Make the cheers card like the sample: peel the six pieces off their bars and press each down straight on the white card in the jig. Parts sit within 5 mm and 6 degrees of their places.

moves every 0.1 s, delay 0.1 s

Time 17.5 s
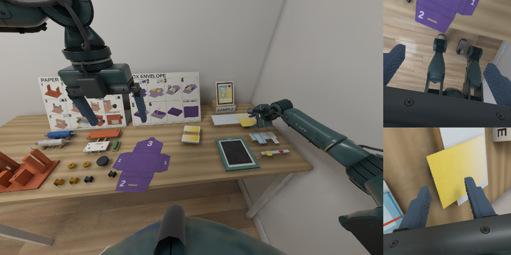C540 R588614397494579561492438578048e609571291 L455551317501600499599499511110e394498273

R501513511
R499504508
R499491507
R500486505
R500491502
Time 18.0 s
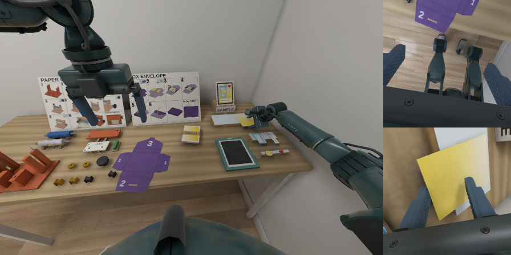C540 R588618402494579561492438578048e605572295 L455551317501600499599499511110e394498273

R500498501
hold
hold
R500500501500500500460
R500500501500500500460
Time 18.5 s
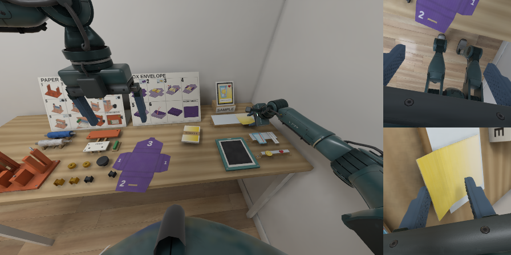C540 R588615403494579562492438578048e605571296 L455551317501600499599499511110e394498273

R500500502501500500460
R500502503500500500466
hold
R500505503
hold
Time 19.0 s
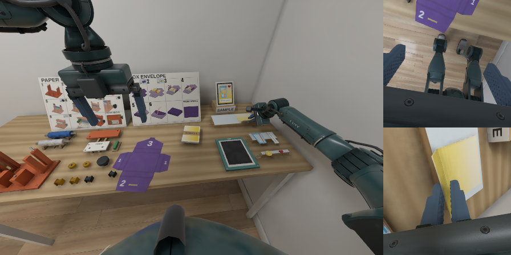C540 R588615403493579561492439578006e605571296 L455551317501600500599499511110e394498273

hold
R500497501
R500493501
R500488502
R500486503
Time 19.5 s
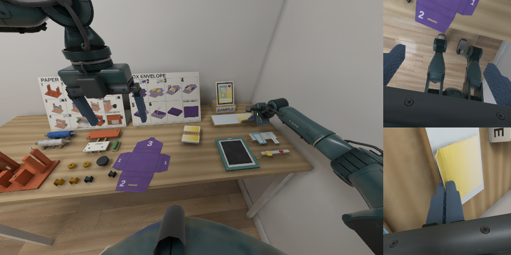C540 R588614403493579561491439579001e605571296 L455551317501600499599499511110e394498273

R500486503
R500487503
R499486504
R499487504
R499482504
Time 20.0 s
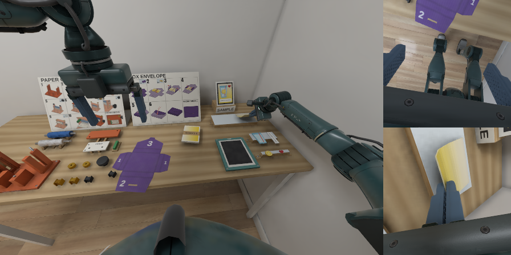C540 R588607405493579561492438578001e604568298 L455551317501600499599499511110e394498273

R500472504
R495469497
R487474485
R479485473
R474497463
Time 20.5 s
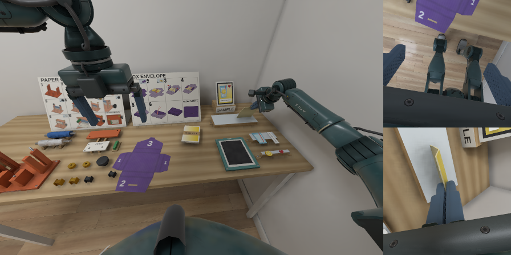C540 R585594403493579561492438578001e606564298 L455551317501600499599499511110e394498273

R471504458
R471506456
R470506456
R470506456
R470506456
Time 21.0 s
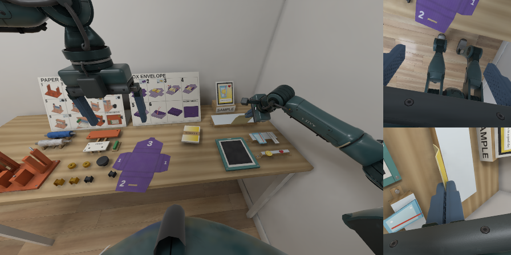C540 R570594382494578562492438578001e615565288 L455551317501600499599499511110e394498273

R470506456
R475509457
R485513460
R494517463
R499521467
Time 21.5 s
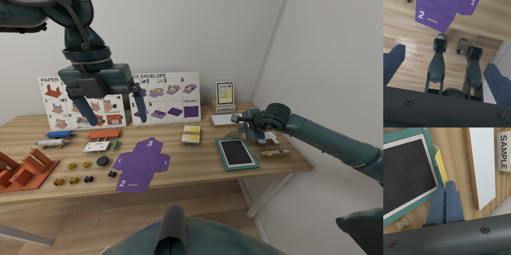C540 R556598359494578562492438578001e619567281 L455551317501600499599499511110e394498273

R501523473
R502523480499500500500
R502517488
hold
hold
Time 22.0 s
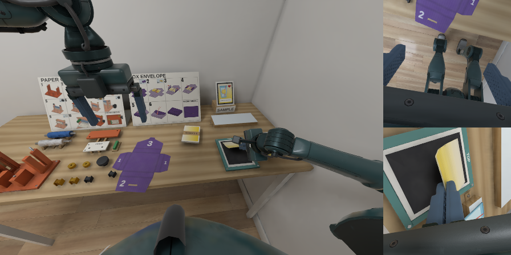C540 R556609346494578562492438578001e623566273 L455551317501600499599499511110e394498273

R500500500
hold
R499504499
R498511497
R498517495
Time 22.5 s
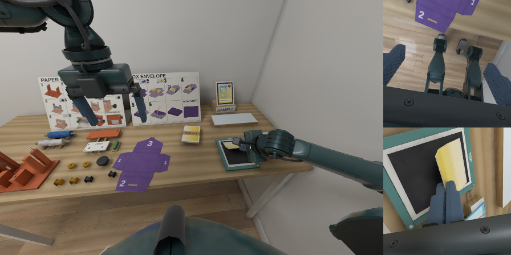C540 R556610346494579562492438578001e623567273 L455551317501600499599499511110e394498273

R499520495
R500518497
R500513499
R500508500
hold
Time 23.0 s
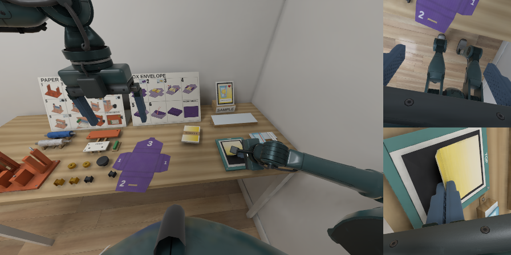C540 R556619344494579562492438578001e623569271 L455551317501600499599499511110e394498273

hold
R500502500
hold
R500502500499501500512
hold
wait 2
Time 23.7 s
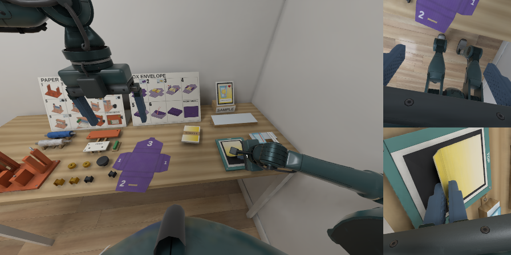C540 R556619344494579562492438578011e623570271 L455551317501600499599499511110e394498273

R500502499
R500507496
R500508492
R501504491
R501501490
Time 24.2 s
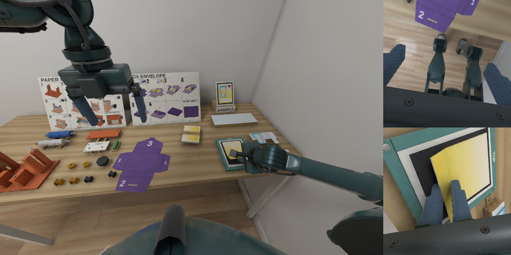C540 R556622342494579561492438578013e623570270 L455551317501600499599499511110e394498273

R501501489
R502498489
R502493489
R501491492
R500495496
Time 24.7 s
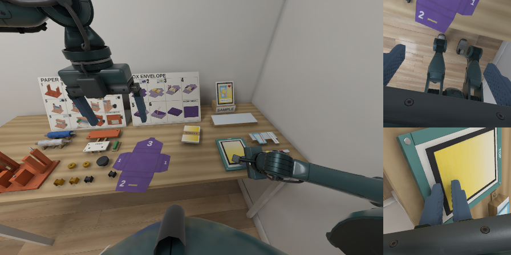C540 R556620337494579561492438578013e625568267 L455551317501600499599499511110e394498273

hold
hold
hold
hold
R500494508500499500519
R500489518
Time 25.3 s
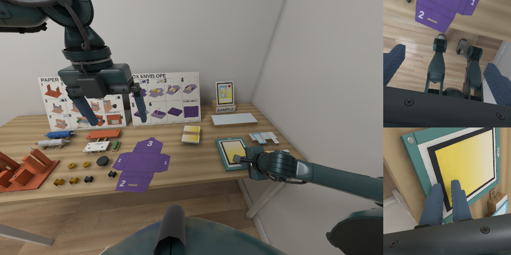C540 R556619336494579561492438578013e625567267 L455551317501600499599499511110e394498273

R499491531
R497495539
R496498540
R496501535
R497505522
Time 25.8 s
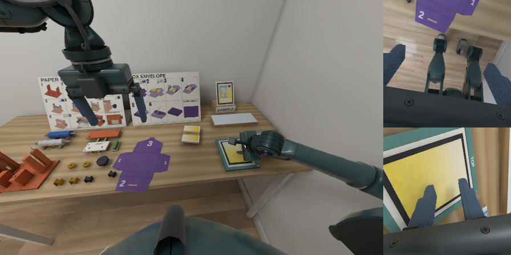C540 R555616354494579561492439579032e620571275 L455551317501600499599499511110e394498273

R498508511
R500511504
R500512501
R500508499
hold
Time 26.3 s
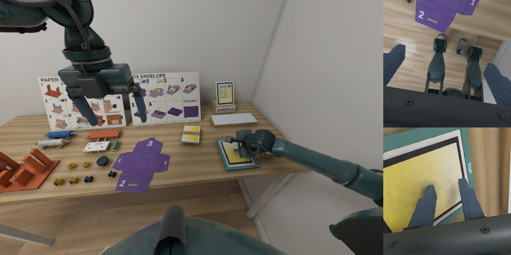C540 R555620358494579561492438578031e617575278 L455551317501600500599499511110e394498273

hold
R500498499
R501492499
R503483501499502501500
R508478503498506502500
R518485505495513504500
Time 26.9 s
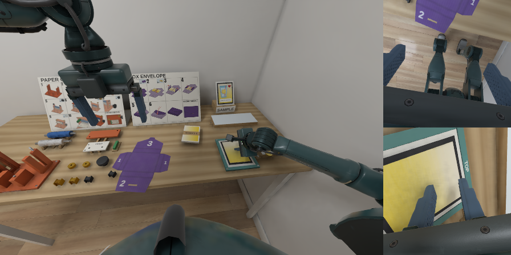C540 R555617358494579561493439579032e617573278 L455551317501600499599499511110e394498273

R527494508492520506500
R532498510490525508500
R534498510490526508500
R534499509489526508500
R533499509489526508500
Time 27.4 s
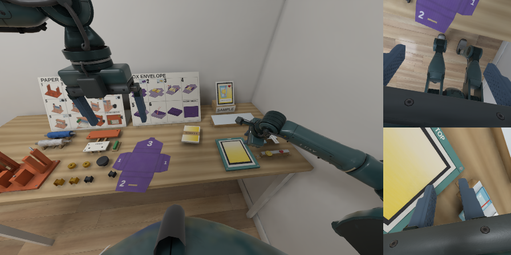C540 R568612362504586551525450583032e617571280 L455551317501600499599499511110e394498273

R532498510490526508500
R533499509490526507500
R533498509490526507500
R532498509490526508500
R532498509490526508500
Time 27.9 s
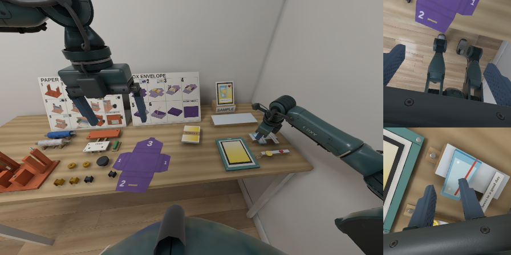C540 R587611367510596528573474564032e615570285 L455551317501600500599499511110e394498273

R531498509490526507500
R531497510490526507500
R529498510490525507500
R523498508492520506500
R517499505495514504500
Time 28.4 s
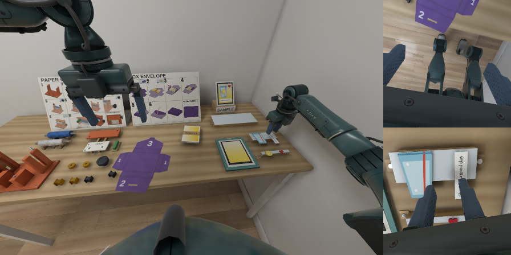C540 R604610371503600505597496524032e608567295 L455551317501600500599499511110e394498273

R510499502497507502500
R503500501499502500500
hold
hold
R501507499
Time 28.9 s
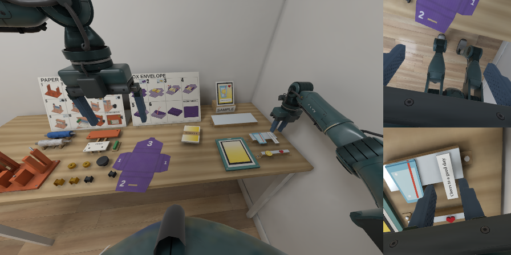C540 R609610373500600500599500511032e605564299 L455551317501600499599499511110e394498273

R501515498500501500500
R501521497
R501522497501501500500
R501518498
R500512500
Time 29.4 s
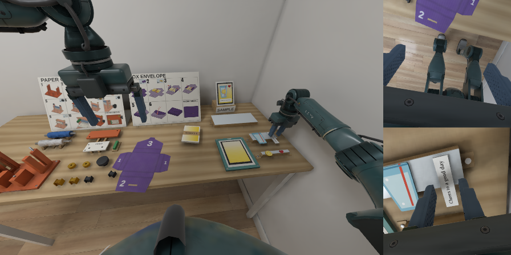C540 R609618371500600500600500510032e606568297 L455551317501600499599499511110e394498273

R499506500
hold
hold
R500502500499500500483
hold
